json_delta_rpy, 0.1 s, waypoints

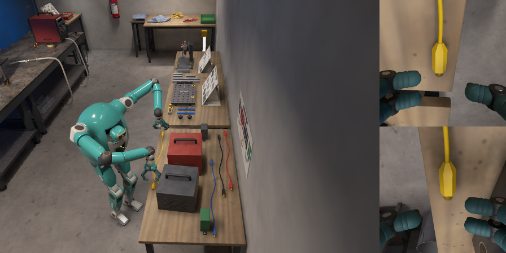R 521 -97 69, 16 -27 -95, 86 50 1, 43, tips 0 -30 129, 12 29 130, -12 29 130. L 219 424 79, -15 27 -95, -87 -50 0, 43, tips 0 31 129, 12 -29 131, -12 -29 131. Base. Camera 1479 -1060 1565, -43 67 -60, 85 53 -1

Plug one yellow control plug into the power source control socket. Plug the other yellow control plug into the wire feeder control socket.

{"right": {"position": {"x": -0.5, "y": 0.3, "z": -17.4}, "rotation": {"roll": 0.3, "pitch": 0.1, "yaw": 0.4}, "thumb": {"thumb_x": 0.0, "thumb_y": -0.1, "thumb_z": 0.0}, "index": {"index_x": 0.0, "index_y": -0.5, "index_z": -0.3}, "middle": {"middle_x": 0.0, "middle_y": -0.5, "middle_z": -0.3}}, "left": {"position": {"x": -1.0, "y": -0.3, "z": -26.0}, "rotation": {"roll": 0.1, "pitch": 0.4, "yaw": 0.0}, "thumb": {"thumb_x": 0.0, "thumb_y": 0.2, "thumb_z": 0.0}, "index": {"index_x": 0.0, "index_y": 0.1, "index_z": -0.7}, "middle": {"middle_x": 0.0, "middle_y": 0.1, "middle_z": -0.7}}, "base": {"forward": -0.3, "left": 0.1, "turn_left": 0.0}}
